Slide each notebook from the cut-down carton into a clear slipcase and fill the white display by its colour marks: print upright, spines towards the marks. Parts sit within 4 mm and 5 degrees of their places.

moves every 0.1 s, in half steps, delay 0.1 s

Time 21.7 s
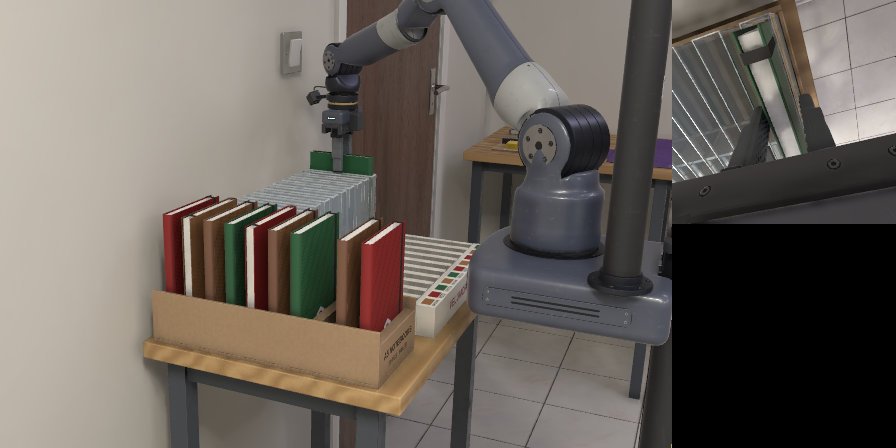C517 R505599692500600500542500591031e549501631

R501530497
R501520497500500500490
R502510499
R502502499
hold
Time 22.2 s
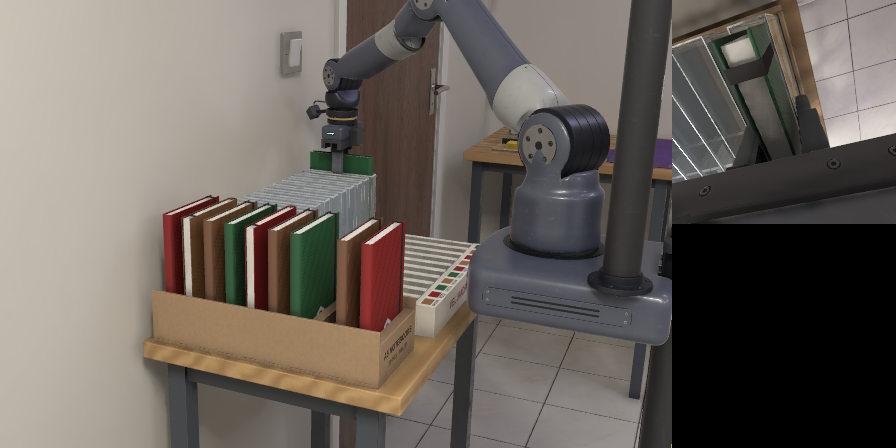C517 R505606692500600500542500591023e548504632

R501496497
R502482499500500500497
R502460499
R504430499
R509410495
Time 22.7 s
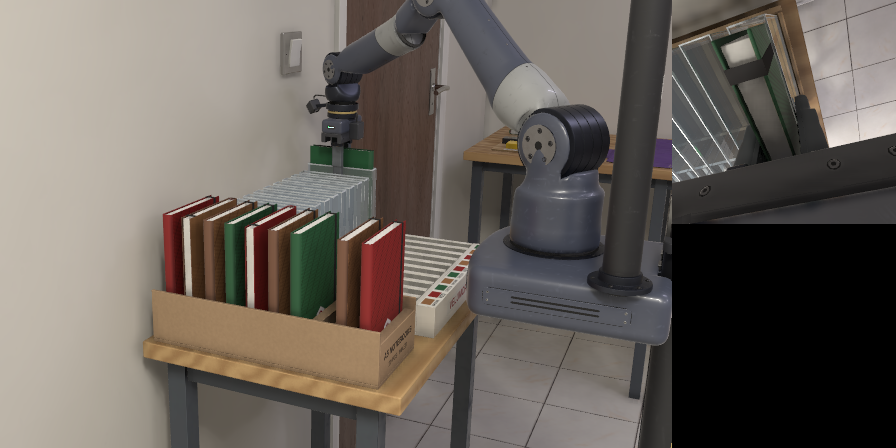C517 R505601692500600500542500591023e548503632

R529422485
R552452472
R581478459
R602490447
R611498442
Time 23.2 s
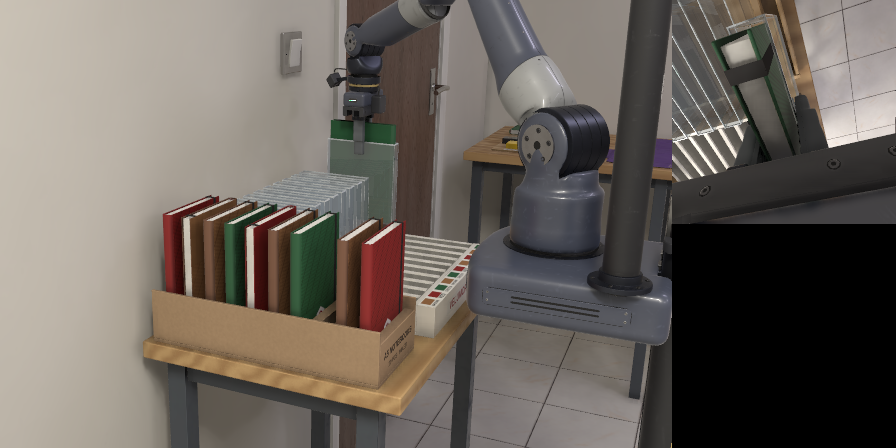C517 R519587685500600500542500591023e558490623

R613500441
R613500443
R606500446
R586498455
R560498467
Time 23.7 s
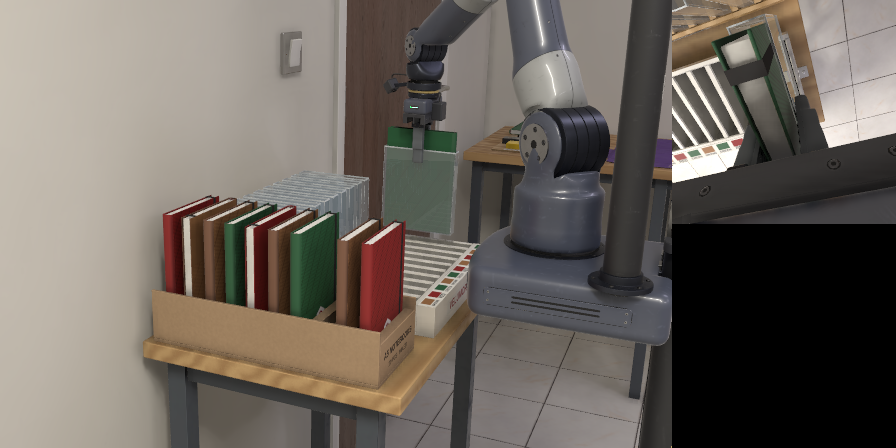C517 R548588670500600500542500591023e574477610

R530498484
hold
hold
R500496500
hold
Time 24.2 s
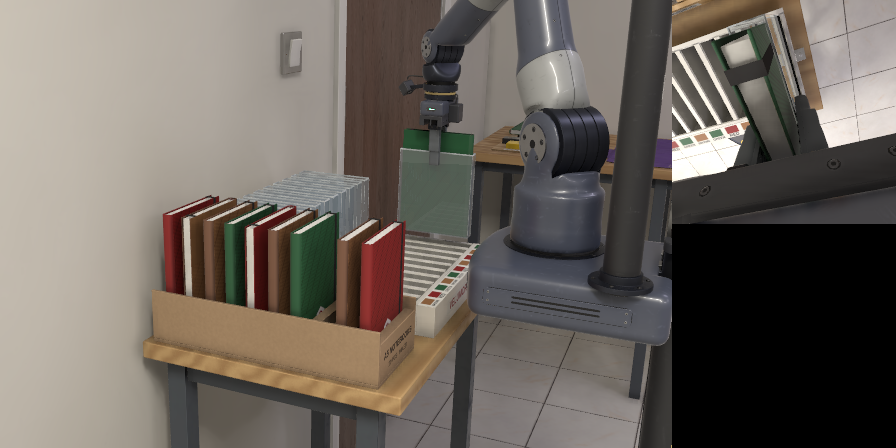C517 R554588667500600500542500591023e578475606

hold
hold
R501496502
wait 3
R502510499
R504522499
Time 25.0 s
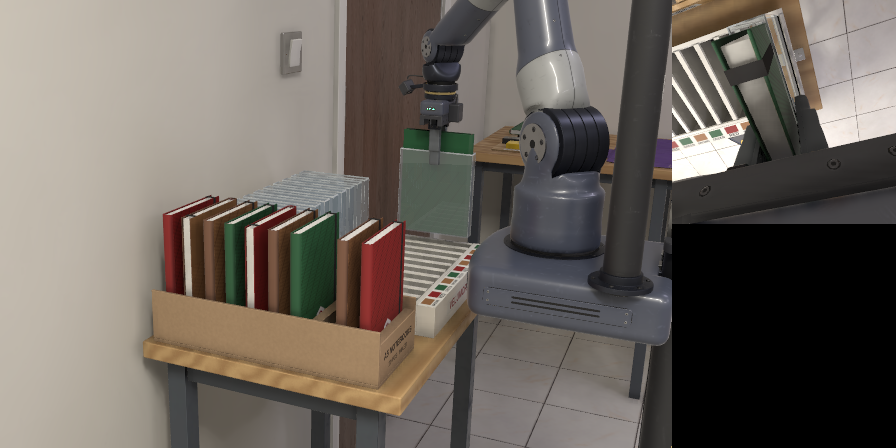C517 R554589667500600500542500591023e578475606

R504522499
R502518499
R500524500
R501536497
R501544497
